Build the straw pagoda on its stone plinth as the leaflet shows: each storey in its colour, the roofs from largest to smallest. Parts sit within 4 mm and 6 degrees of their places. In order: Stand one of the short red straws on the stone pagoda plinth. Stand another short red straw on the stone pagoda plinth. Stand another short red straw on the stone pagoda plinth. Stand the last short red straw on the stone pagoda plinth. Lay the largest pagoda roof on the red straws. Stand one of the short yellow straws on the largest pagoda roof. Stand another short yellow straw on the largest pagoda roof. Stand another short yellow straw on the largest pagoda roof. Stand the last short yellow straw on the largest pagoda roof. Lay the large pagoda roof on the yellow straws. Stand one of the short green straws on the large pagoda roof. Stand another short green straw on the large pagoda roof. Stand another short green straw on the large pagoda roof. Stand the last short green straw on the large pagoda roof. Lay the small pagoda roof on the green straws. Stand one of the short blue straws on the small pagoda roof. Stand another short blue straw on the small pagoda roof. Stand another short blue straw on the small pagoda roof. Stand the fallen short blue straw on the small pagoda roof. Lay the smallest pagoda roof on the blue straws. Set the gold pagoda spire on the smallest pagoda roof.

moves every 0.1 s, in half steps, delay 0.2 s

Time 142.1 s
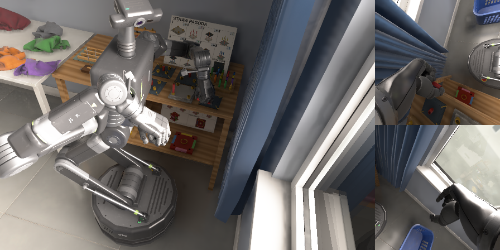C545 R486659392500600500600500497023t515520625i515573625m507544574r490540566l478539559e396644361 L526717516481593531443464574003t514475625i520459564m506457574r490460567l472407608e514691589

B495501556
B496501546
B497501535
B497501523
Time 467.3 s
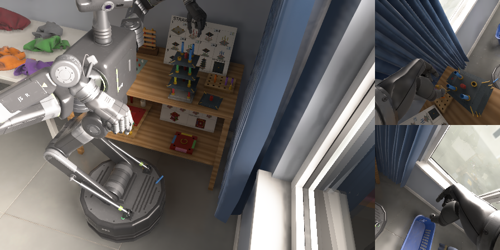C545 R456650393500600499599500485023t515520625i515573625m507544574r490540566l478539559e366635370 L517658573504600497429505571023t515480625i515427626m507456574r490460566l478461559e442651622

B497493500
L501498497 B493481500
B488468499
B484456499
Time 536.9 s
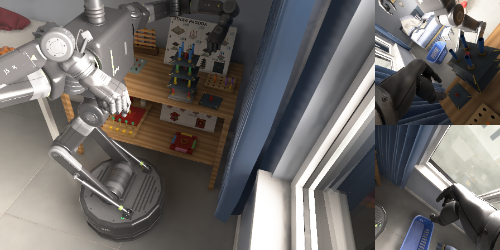C545 R455633394500600500599500485023t515520625i515573625m507544574r490540566l478539559e364615372 L539676560500600500559500581020t514487625i517447625m506456567r490458559l479460554e489641608

Lt501514500i500487500m500500502r500500502l500500502
Lt501515500i500486499m500500502r500500502l500500502
Lt500515500i500483499r500500502
Lt501512499i500482500m500500502r500500502l501500501
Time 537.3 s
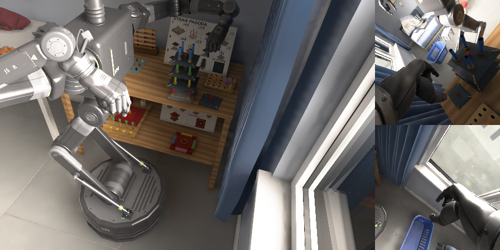C545 R455633394500600500599500485023t515520625i515573625m507544574r490540566l478539559e364615372 L539676560500600500559500581039t515495625i515425626m506456572r490459563l478460558e489641608

Lt500509498i500480499
Lt500506498i500485498r500501501
Lr500501501
Li500495499
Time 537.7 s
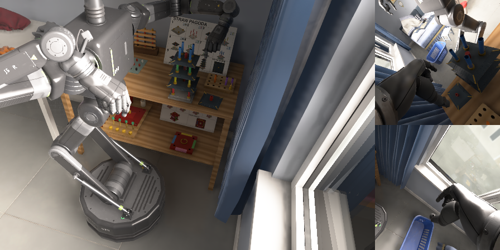C545 R455633394500600500599500485023t515520625i515573625m507544574r490540566l478539559e364615372 L539676560500600500559500581066t515510623i515401625m506456574r490459565l479461559e489641608

hold
Lr500500501
L502500499t500491502i500508502
L506510498t500486502i500512502
L507522495500498500500t500483501i500513501
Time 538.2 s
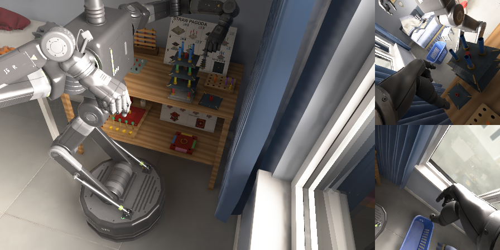C545 R455633394500600500599500485023t515520625i515573625m507544574r490540566l478539559e364615372 L539676560500600500559500581072t515512623i515394624m506456574r490460566l479461559e489641608

L512538491500496500500t500487500i500512500
L515552490500494500500t500489500i500511500
L517566489500492500500t500487500i500512500
L518576487500490500500t500492500i500512500
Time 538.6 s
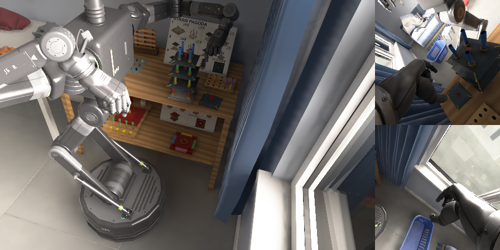C545 R455633394500600500599500485023t515520625i515573625m507544574r490540566l478539559e364615372 L541682559500600500557500582045t515494624i515411625m506456574r490460566l479461559e489642607

L520584486500488500500i500505500
L520584486500486500500t500498500i500505500
L519584488500486500500t500498500
L517584489500486500500t500497500
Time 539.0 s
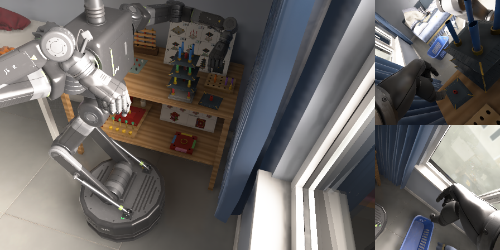C545 R455633394500600500599500485023t515520625i515573625m507544574r490540566l478539559e364615372 L544698557500600500551500586030t515484624i515423625m506456574r490460566l479461559e491647606

L515584490500488500500t500497500i500504500m500500499r500500499
L514582491501488497500t500499500i500501500m499500500r500501500
L511578494501488497500t500499500i500499500
L505570496500490500500
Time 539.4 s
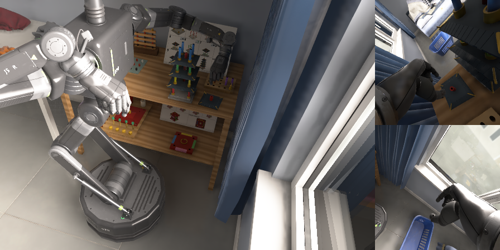C545 R455633394500600500599500485023t515520625i515573625m507544574r490540566l478539559e364615372 L548716555499600500542501591025t515481624i515427625m506456574r490460566l479461559e492653602

L502560499500494500500i500499500
L502546499500496500500m501500500r500499500
L502532499
L502520499500498500500
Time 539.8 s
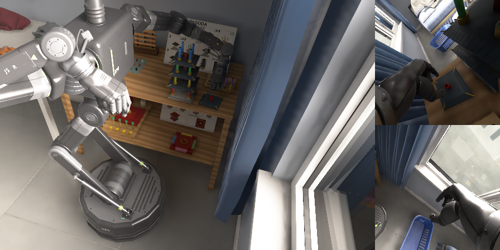C545 R455633394500600500599500485023t515520625i515573625m507544574r490540566l478539559e364615372 L549730554500600500536500593025t515481624i515425625m506456574r490460566l479461559e493659600

L502510499
hold
hold
hold
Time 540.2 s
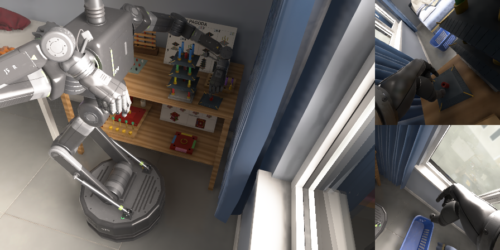C545 R455633394500600500599500485023t515520625i515573625m507544574r490540566l478539559e364615372 L549734554500600500535500594025t515481624i515425625m507456574r490460566l479461559e493661598

Le503492501
Le508478503
Le512466504
Le513466501
Le513468500
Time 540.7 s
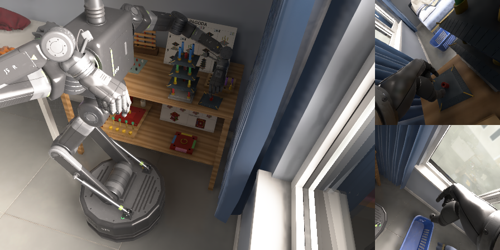C545 R455633394500600500599500485023t515520625i515573625m507544574r490540566l478539559e364615372 L549734554500600500535500594025t515481624i515425625m507456574r490460566l479461559e494659599

Le512470498
Le514470497
Le515470494
Le515472494
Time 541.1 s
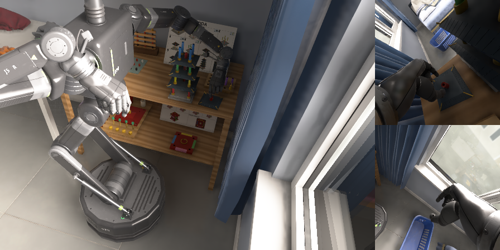C545 R455633394500600500599500485023t515520625i515573625m507544574r490540566l478539559e364615372 L549734554500600500535500594025t515481624i515425625m507456574r490460566l479461559e497653599

Le514470492
Le517470489
Le514470491
Le517470487
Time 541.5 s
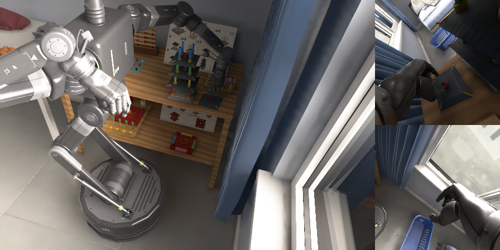C545 R455633394500600500599500485023t515520625i515573625m507544574r490540566l478539559e364615372 L549734554500600500535500594025t515481624i515425625m507456574r490460566l479461559e500647597

Le516470485
Le517468483
Le515474484
Le513476484
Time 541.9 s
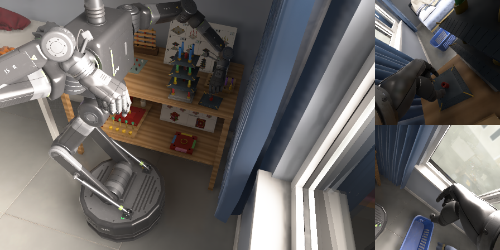C545 R455633394500600500599500485023t515520625i515573625m507544574r490540566l478539559e364615372 L549734554500600500535500594025t515481624i515425625m507456574r490460566l479461559e503640595

hold
hold
L500500500500500500500
hold
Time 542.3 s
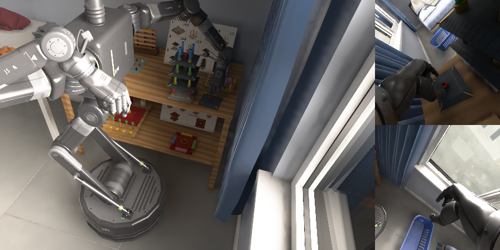C545 R455633394500600500599500485023t515520625i515573625m507544574r490540566l478539559e364615372 L549734554500600500535500594025t515481624i515425625m507456574r490460566l479461559e506636592

hold
L502502499500510500500t500496500i500504500
L502506499500520500500t500495500i500505500e507514489
L502512499500528500500i500505500
L501518502500530500500t500497499i500504499e512530481
L501524502500526500500t500493499i500507499m500500497r500500497l500500498e508534482
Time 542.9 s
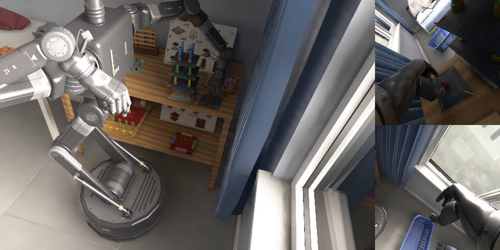C545 R455633394500600500599500485023t515520625i515573625m507544574r490540566l478539559e364615371 L549735554500600500542500591021t515478624i515428626m507456574r490460566l479461559e507637591

L501526502500518500500t500501500i500501500m499500500r500501500l500501500e505532485
L500522500t500497500i500504500m500500499r500500499l500500499e503524490
L500516500t500502501i500497501m500500502r500500501l500500501e502518495
L500508500e498510501
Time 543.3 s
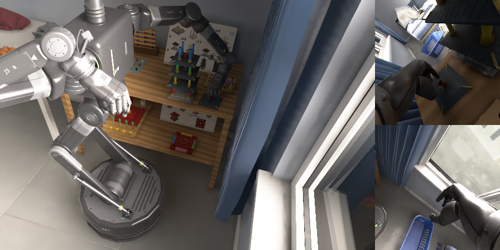C545 R456633394500600500599500485023t515520625i515573625m507544574r490540566l478539559e364615372 L549740554500600500557500582013t515473624i515434625m506457573r490460565l479461558e509644587

Lr500500501
Lt500501500
hold
hold
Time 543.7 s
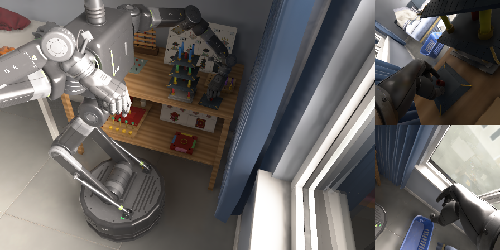C545 R455633394500600500599500485023t515520625i515573625m507544574r490540566l478539559e364615371 L549742554500600500558500582016t515475625i515431626m507457574r490460566l479461559e509646587

hold
hold
L501500502
hold
L500500500
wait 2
Lt500494500i500506500
hold
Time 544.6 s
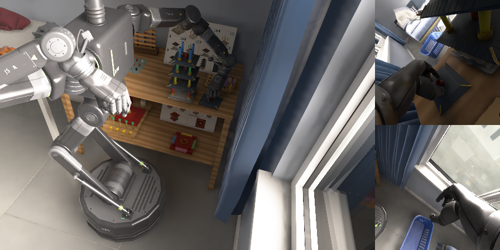C545 R455633394500600500599500485023t515520625i515573625m507544574r490540566l478539559e364615371 L548742554500600500558500582017t515475624i515431626m507457574r490460566l479461559e509646587

Li500507500
Lt500495500i500507500
Lt500496500i501507500
Lt500495500
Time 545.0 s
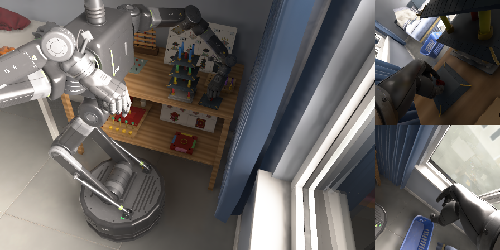C545 R455633394500600500599500485023t515520625i515573625m507544574r490540566l478539559e364615371 L548742554500600500558500582008t515470625i515438626m507457574r490460566l479461559e509646587

Lt500496499i501506498m500500499
Lt501490497i501510496m500500497r500499498l500500498
Lt501486495i502514494r500500497l501500497
Li502513495m500500497r500500497
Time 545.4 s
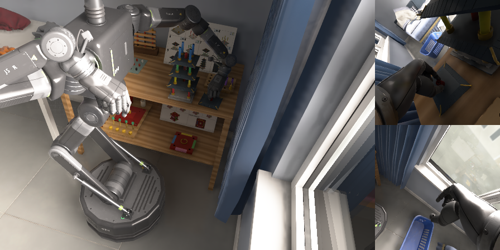C545 R455633394500600500599500485023t515520625i515573625m507544574r490540566l478539559e364615371 L548742554500600500558500582005t515469625i516441626m507456574r490460566l479461559e509646587

L502490499t501485495i502514495m500500497r500500497l501499497
L500474500t501486496m500500497r500500497
L500448500m500500497r500500497l500500498e488474524
L500424500500498500500m500500497r500500497l500500498e482462532
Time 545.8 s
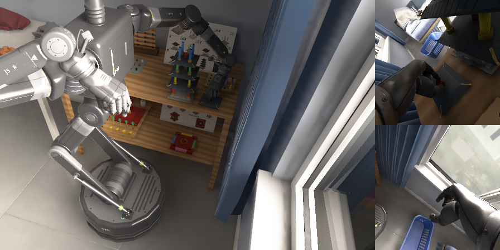C545 R456633394500600500599500485023t515520625i515573625m507544574r490540566l478539559e364615371 L549741554500600500558500582004t515468624i516441626m507456570r490460562l479460556e509646587

L502404499e477454536
L502392499500496500500m500500497r500499497l500499498
L499386503500496500500
L497386508501494502500m500500497l500499498
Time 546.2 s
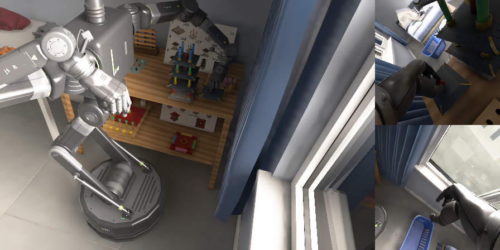C545 R455633394500600500599500485023t515520625i515573625m507544574r490540566l478539559e364615372 L548725554500600500557500582004t515468624i516441626m507456567r490460559l479460553e505638593

L493390515501494502500m500499498r499499499
L490392523
L487392528498496501500
L485394529498494501500m500500499r500498499
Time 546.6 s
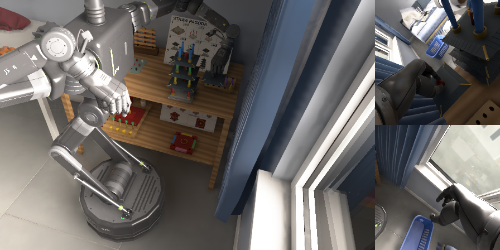C545 R455633394500600500599500485023t515520625i515573625m507544574r490540566l478539559e364615372 L547701557501600500554500584004t515468624i516441626m507455564r490459557l478459551e498629601

L484394532501494502500e460474526
L483400534501496502500e467478521
L484408532e472486517
L486424526500498500500e477488513
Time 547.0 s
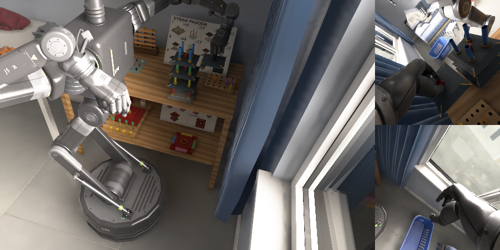C545 R455633394500600500599500485023t515520625i515573625m507544574r490540566l478539559e364615371 L544679564501600500550500586005t515468624i516441626m507455563r490457556l478459551e489623607

L491444521
L494460513501498502500
L498478507
L501492502
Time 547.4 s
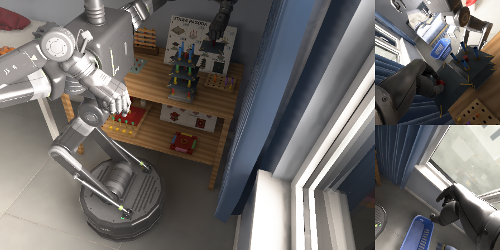C545 R455633394500600500599500485023t515520625i515573625m507544574r490540566l478539559e364615371 L541664569501600499549500587005t515468624i516441626m507455563r490457556l478459551e484621610

hold
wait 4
L505498496
hold
hold
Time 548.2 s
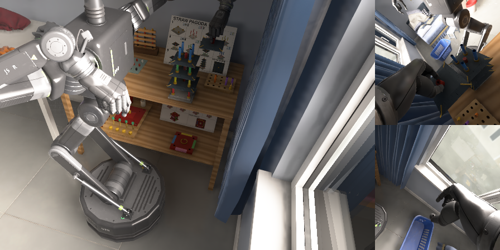C545 R455633394500600500599500485023t515520625i515573625m507544574r490540566l478539559e364615371 L540662570500600500549500587005t515468624i516441626m507455563r490457556l478459551e484621611

hold
L489494498
L471488498
L449480496500502500500
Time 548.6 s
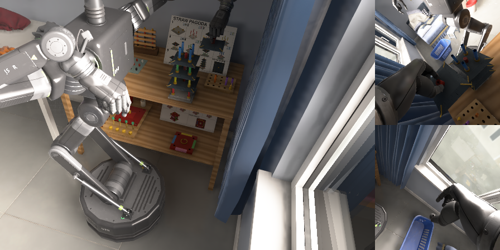C545 R455633394500600500599500485023t515520625i515573625m507544574r490540566l478539559e364615371 L541662569500600500549500587005t515468624i516441626m507455563r490457556l478459551e484620610

L434476495
L417474495501504502500
L411476495501504502500
L412488495501504502500
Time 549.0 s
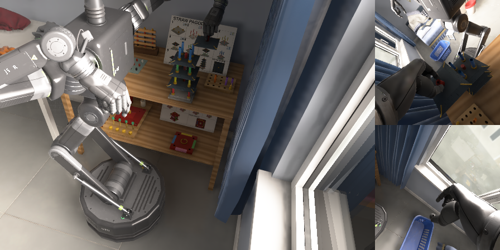C545 R455633394500600500599500485023t515520625i515573625m507544574r490540566l478539559e364615371 L531659569501600500550500587005t515468624i516441626m507455563r490457556l478459551e477624615

L425502494
L447518495499502503500
L466530496499502503500
L484530497
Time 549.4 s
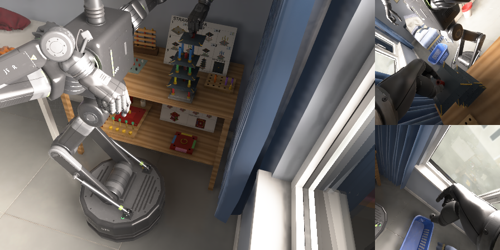C545 R455633394500600500599500485023t515520625i515573625m507544574r490540566l478539559e364615371 L513656568501600500552499586005t515468624i516441626m507455563r490457556l478459551e466632620

L496524500
L502512499
hold
hold
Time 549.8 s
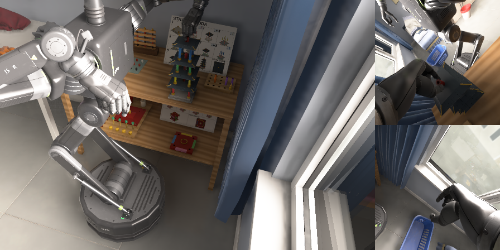C545 R455633394500600500599500485023t515520625i515573625m507544574r490540566l478539559e364615371 L508662568500600500552500585005t515468624i516441626m507455563r490457556l478459551e461636621

hold
L502502499
L504506500
L504510499
L502510499
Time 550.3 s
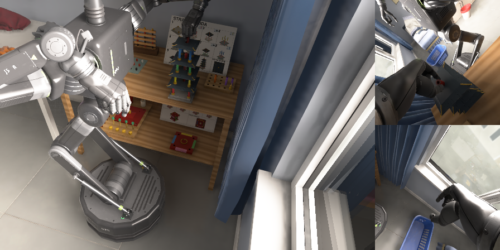C545 R455633394500600500599500485023t515520625i515573625m507544574r490540566l478539559e364615371 L508663568500600500552500585005t515468624i516441626m507455563r490457556l478459551e461636621

L502512499
L502510499
L502506499t502486496i502514496
hold
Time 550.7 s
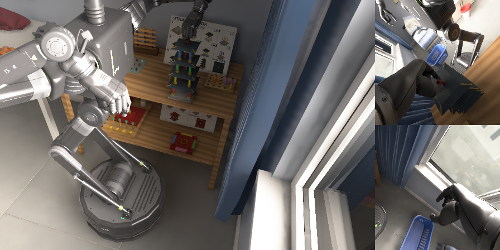C545 R455633394500600500599500485023t515520625i515573625m507544574r490540566l478539559e364615371 L508666568499600500552501585005t515468624i516441626m507455563r490457556l478459551e460636621

hold
hold
L501502497t501489497i502511497
L501504497t500496499i500504499
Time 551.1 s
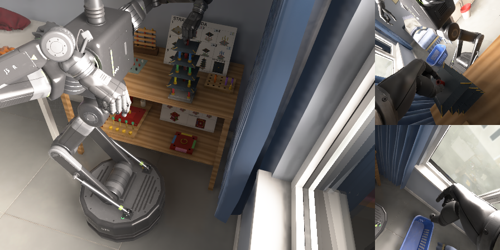C545 R455633394500600500599500485023t515520625i515573625m507544574r490540566l478539559e364615371 L508666568500600500552500585004t516467624i516441626m507455563r490457556l478459551e460637621

Lt500501500i500499500
Lt500501500i500499500
Lt500502500i500498500
L504496499t500502500i500498500
L504482499t500506500i499493499m500500502r500501501l500501501
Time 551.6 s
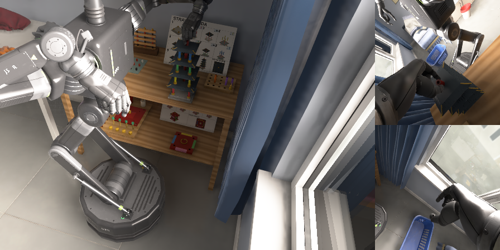C545 R455633394500600500599500485023t515520625i515573625m507544574r490540566l478539559e364615371 L508667568500600500552500585007t516469625i515439627m507455563r490457556l478459551e460637621

L504464500500498500500t500507500i499491499r500500503l501502503
L513454501500492500500t500504500i500493499m500501507r500501504l501502505
L529452502500486500500i500497500m500501504r500503505l500501504
L553468505500480500500m499501507r500502506
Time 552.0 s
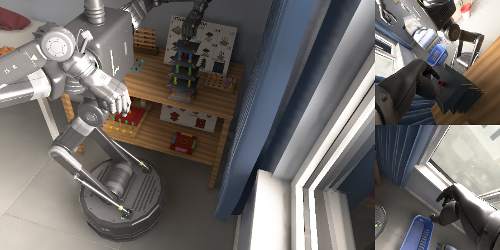C545 R455633394500600500599500485023t515520625i515573625m507544574r490540566l478539559e364615371 L508663568500600500552500585015t515474625i515433626m507455564r490457557l478460552e461636621

L574488510500474500500i500501500m499500506r500500503l500500502
L589508514500468500500m500500502r500499503
L589522514502464499500m500500502r500500502l501500502
L584532513502462499500m500500502
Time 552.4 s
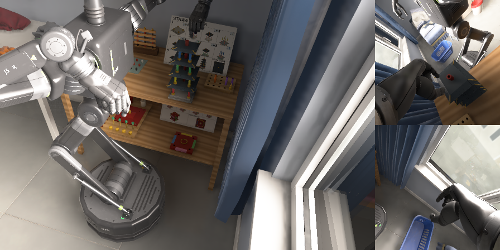C545 R455633394500600500599500485023t515520625i515573625m507544574r490540566l478539559e364615371 L518657569500600499540501592017t515476625i515430626m506457572r490459564l478461556e466632619

L580538513500462500500l500500502e520486490
L574540510500462500500e520488490
L570542510501462497500r500500501l500500501e516490492
L567546509501462497500
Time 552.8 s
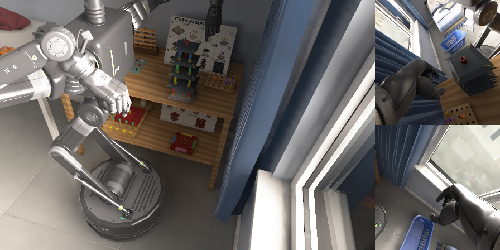C545 R455633394500600500599500485023t515520625i515573625m507544574r490540566l478539559e364615371 L535663572499600499515501599017t515476625i515431626m506457574r490459565l479461558e472628617

L564546510501464497500
L561550509500462500500
L559552508500462500500
L556552507501462497500
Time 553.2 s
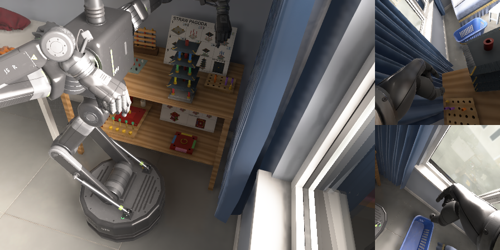C545 R455633394500600500599500485023t515520625i515573625m507544574r490540566l478539559e364615371 L549672575500600500488500599017t515476625i515431626m506457574r490459566l478461559e476626615

L554554507501462497500
L552558508499462498500
L552562506500462500500
L549566505502462499500
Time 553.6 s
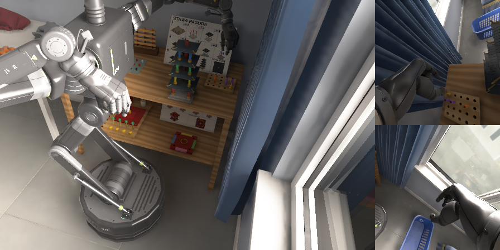C545 R455633394500600500599500485023t515520625i515573625m507544574r490540566l478539559e364615371 L560683577500600500462500592017t515476625i515431626m506457574r490459566l478461559e480627614

L546570504502462499500
L543574505499462498500
L540578504499462498500
L534586504501464497500
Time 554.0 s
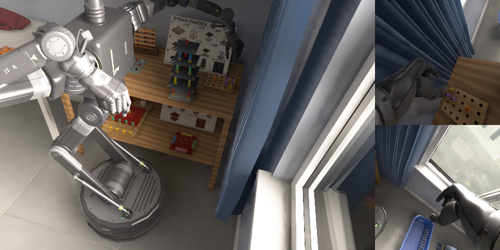C545 R455633394500600500599500485023t515520625i515573625m507544574r490540566l478539559e364615372 L570696578499600500438499579017t515476625i515431626m506457574r490459566l478461559e485628611

L527592503502466499500
L520586501500472500500
L513572500500478500500
L506550500499486498500
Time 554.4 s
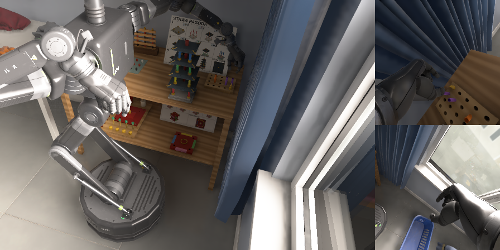C545 R455633394500600500599500485023t515520625i515573625m507544574r490540566l478539559e364615371 L578713580500600500420500560017t515476625i515431626m506457574r490459566l478461559e491632606

L502532499501492497500
L500516500
hold
hold
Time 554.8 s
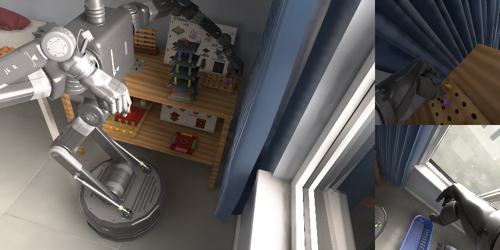C545 R456633394500600500599500485023t515520625i515573625m507544574r490540566l478539559e364615371 L579725580500600500414500551017t515476625i515431626m506457574r490459566l478461559e495636604

hold
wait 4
L500510500
L500524500499498503500
L502536499
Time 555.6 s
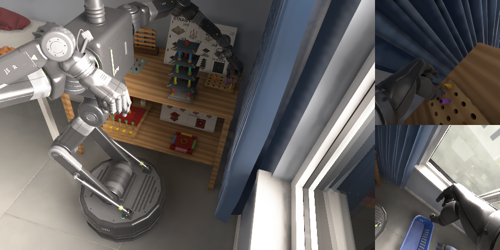C545 R455633394500600500599500485023t515520625i515573625m507544574r490540566l478539559e364615371 L579726580501600500414500550017t515476625i515431626m506457574r490459566l478461559e495636603

L502542499500500500500
L502546499
L501544497
L501536497
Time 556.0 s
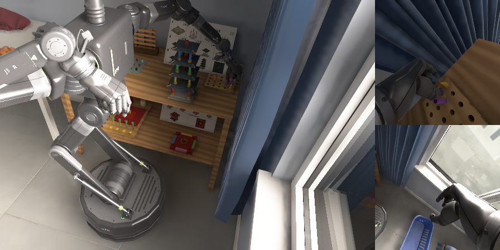C545 R455633394500600500599500485023t515520625i515573625m507544574r490540566l478539559e364615371 L579734580500600500413500550017t515476625i515431626m506457574r490459566l478461559e497641602

L499526498
L500516500
L502508499
hold
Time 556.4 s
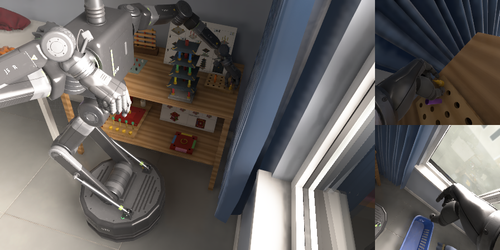C545 R455633394500600500599500485023t515520625i515573625m507544574r490540566l478539559e364615371 L579741580500600500413500550017t515476625i515431626m506457574r490459566l478461559e498646599

hold
hold
Lt500496500i500504500
Lt500494500i500506500
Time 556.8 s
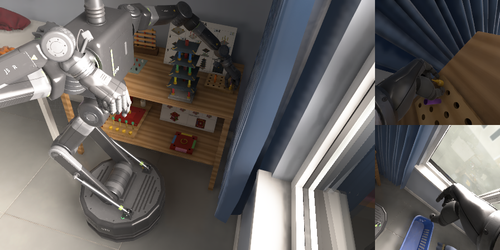C545 R455633394500600500599500485023t515520625i515573625m507544574r490540566l478539559e364615371 L579742580500600500413500550017t515476625i515431626m506457574r490459566l478461559e498647599

hold
Lt499495500i500506500
Lt499495500i500506500
Lt500495500i501506500
